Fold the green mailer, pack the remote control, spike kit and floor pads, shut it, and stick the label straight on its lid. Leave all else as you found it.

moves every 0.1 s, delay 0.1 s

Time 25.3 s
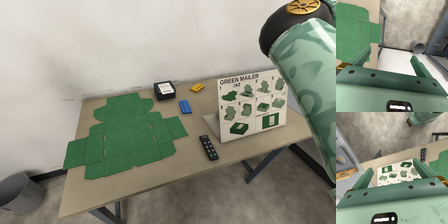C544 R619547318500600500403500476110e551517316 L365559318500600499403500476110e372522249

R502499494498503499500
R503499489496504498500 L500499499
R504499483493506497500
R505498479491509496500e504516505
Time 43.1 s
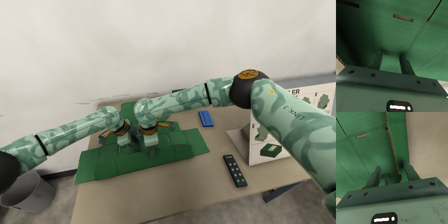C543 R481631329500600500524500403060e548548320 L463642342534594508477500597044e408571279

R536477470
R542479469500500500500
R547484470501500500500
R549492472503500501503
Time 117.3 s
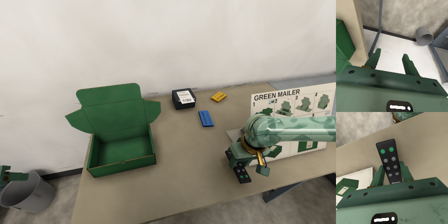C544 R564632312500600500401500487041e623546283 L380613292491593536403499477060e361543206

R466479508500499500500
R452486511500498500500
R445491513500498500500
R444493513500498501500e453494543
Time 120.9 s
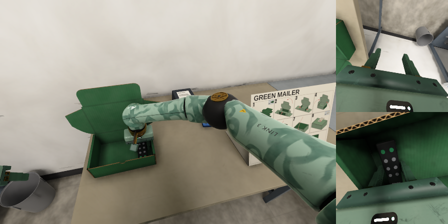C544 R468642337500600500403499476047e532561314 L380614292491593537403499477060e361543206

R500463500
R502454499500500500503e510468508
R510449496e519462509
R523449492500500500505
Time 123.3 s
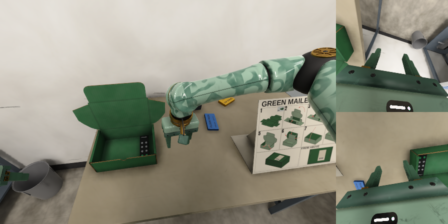C543 R507613324499600500403499476060e577536316 L380614292491593537403500477060e359543209

B498451570
B498447575
B498448576
L500500500 B498449575
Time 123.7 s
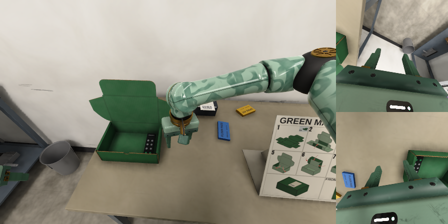C543 R507613324499600500403499476060e577536315 L379613292491593537403499477060e358543210

B497450572
B497455564
B498462555
B498469545
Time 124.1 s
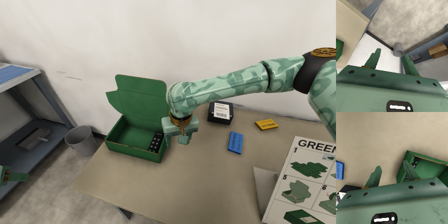C543 R507613324499600500403499476060e576537316 L379613292491593537403499477060e359543209

B498477533
B499487519
R500499499
hold
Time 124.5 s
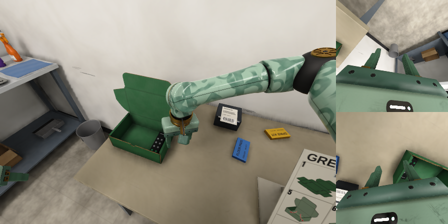C543 R507613324499600500403499476060e576536318 L379613292491593537403499477060e361543206

hold
hold
hold
hold
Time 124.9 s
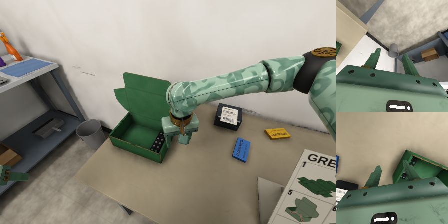C544 R507613324499600500403499476060e577536318 L379614292491593537403499477060e361543206

hold
R524501506501509499500
R548502513502518498503
R558502516502522499500
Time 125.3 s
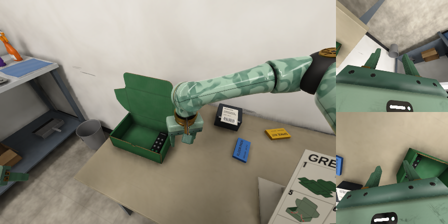C544 R514613326500600501401500485060e581536317 L380614292491593537403500477060e362543206

R557502516502522498504
R556503516502521497500
R557503516503521497500
R557502515503522498500
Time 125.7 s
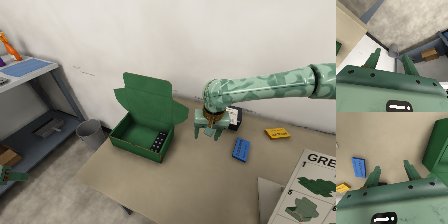C544 R538614333503600503401503517064e599536308 L379614292491593537403500477060e361543206

R558502515503522498504
R557503516502521498500
R556503516502522497500
R556503516502522497500
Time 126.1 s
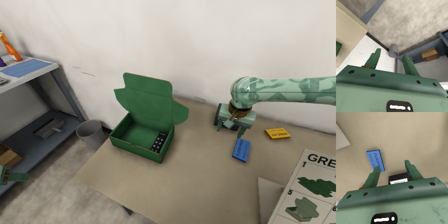C544 R563615340507600505412504548068e613538296 L379614292491593537403500477060e361543206

R556502516503521498503
R557502516503521498500
R556503515503521497500
R556503516502522497500
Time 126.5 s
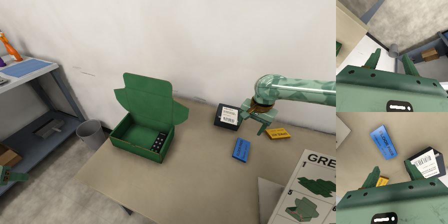C544 R587617347512599506432504573071e620540288 L379614292491593537403499477060e361543206

R556502516503522498503e504499495
R556502516503521498500
R557502516503521497500
R557505516503521497500
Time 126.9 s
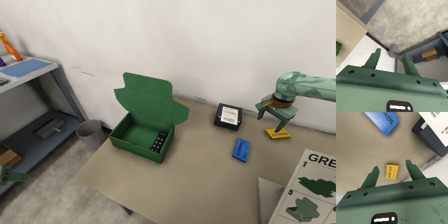C544 R611618353516599504459503591074e622540285 L379613292491593537403499477060e361543206

R554510516503520498504
R545523513502516498500
R534535510501510498500
R522538506501505498500
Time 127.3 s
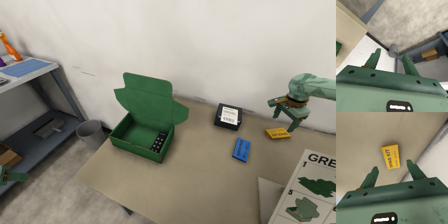C544 R632625359520598502485501599078e619543289 L379613292491593537403499477060e361543206

R511534503
R503520501
R499507501
hold
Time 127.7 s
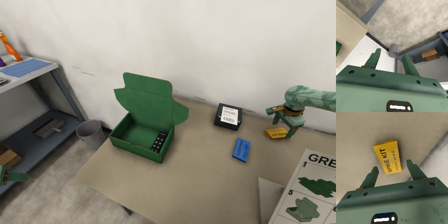C544 R637636360521598502488501599078e614550295 L379613292491593536403499477060e361543206

hold
R497509498
R495516496
R496514496
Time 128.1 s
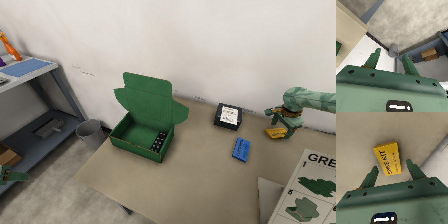C544 R636639360521598502487501599078e614551295 L379613292491593537403499477060e361543206

R499508499
hold
hold
hold
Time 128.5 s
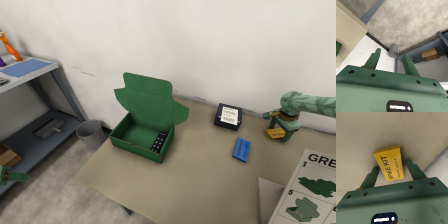C544 R636642359521598502487500599078e613553296 L379613292491593536403499477060e361543206

R500500499500500500467
hold
hold
hold
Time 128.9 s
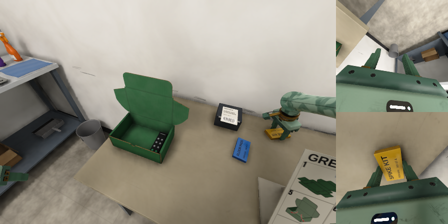C544 R635642359521598502487500599054e613553296 L379613292491593537403499477060e361543206

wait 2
R500496500
R500489500
R498480499
R494473498e509482492
R493475499
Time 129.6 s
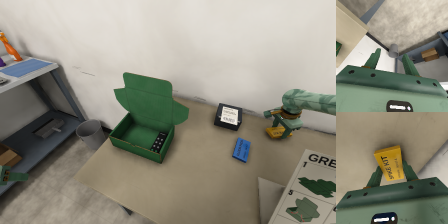C544 R635638359521598502487500599054e615550294 L379613291491593536403499477060e361543206

R496487499
R499497499
hold
hold
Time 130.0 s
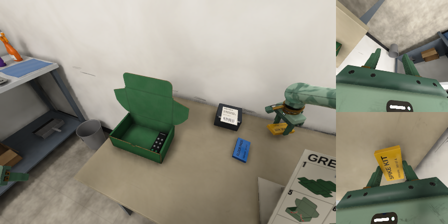C544 R633632359521598502487501599054e617546292 L379614292491593536403499477060e361543206

R488485497500498500500
R475473492500496500500
R461474485500493500500
R450482480500491501500
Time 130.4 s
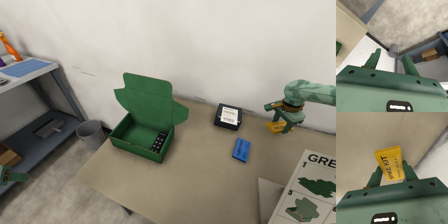C544 R628627357521598503484500599054e619543289 L379614292491593536403499477060e361543206

R445487479500490501500
R443488479499489500500
R442489478499489500500
R443489478500489501500e497493505
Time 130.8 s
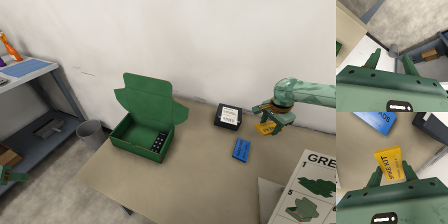C544 R606620349520598506470500595054e623541283 L379614292491593536403499477060e361543206

R443489477500489501500
R442488477499489500500
R442489477499489500500
R442489478499489501500
